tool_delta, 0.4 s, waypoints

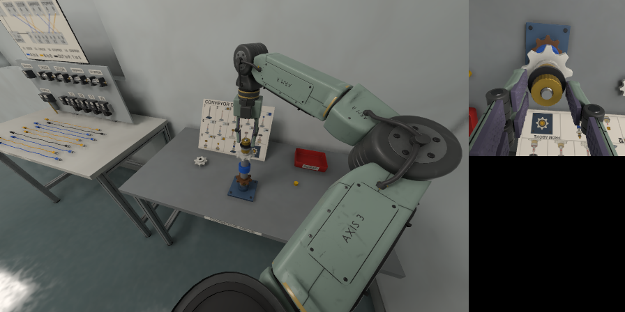R 42 315 471, 0 100 0, -97 0 23, 40. Base. Camera 604, 0 65 76, 100 0 0

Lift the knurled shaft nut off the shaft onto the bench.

R500500500500500575480 B500500500
